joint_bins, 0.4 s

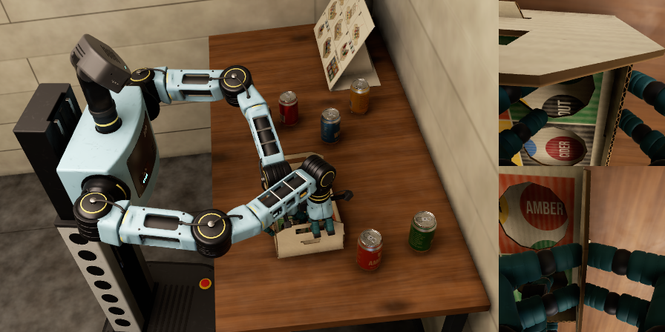R joints 81 8 -78 54 -105 94 -63, 583 -62 110, 1 -3 -100, 29 -96 4, 0, tips 19 -5 107, 19 8 107, -19 5 108, -19 -7 107. L joints 94 5 -108 76 -83 74 -94, 483 -29 68, 2 1 -100, -96 -28 -2, 58, tips 19 37 119, 19 -37 119, -19 -37 119, -19 36 119. Torso joints 632. Base. Camera 616 -998 1353, -15 68 -72, 99 11 -9

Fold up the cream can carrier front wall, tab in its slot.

128 128 128 127 128 128 127 0 128 128 128 128 128 128 128 128 128 128 128 128 128 128 128 127 128 128 127 100 128 128 128 128 128 128 128 128 128 128 128 128 128 128 128 128
